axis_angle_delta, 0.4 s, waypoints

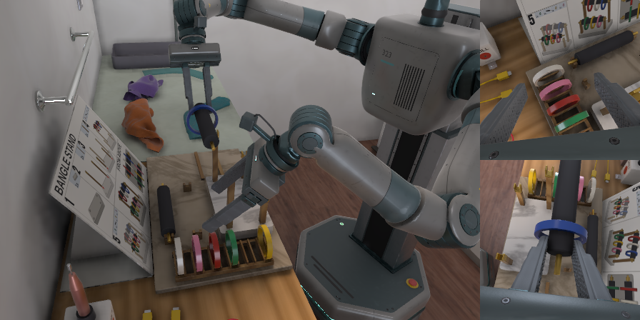R 699 -161 276, 19 57 -80, 95 -32 0, 35. L 803 105 197, 46 -44 -77, -61 -79 9, 98. Base. Camera 1072 590 682, -46 -69 -56, -85 53 4

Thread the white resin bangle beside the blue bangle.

right position: 0.0 0.0 0.0; rotation: 0.96 -0.26 0.05 0.2; gripper: 0.1
left position: 2.9 -1.1 -7.4; rotation: -0.08 0.06 1.00 17.3
base: 0.0 0.0 0.0
